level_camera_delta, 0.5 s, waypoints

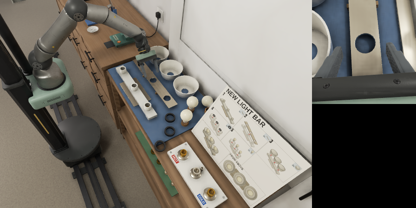R -22 888 941, 31 78 -55, -87 0 -49, 71. Base. Camera 953, 0 78 62, 100 -1 0

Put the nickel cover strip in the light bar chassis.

R509538479500500500500
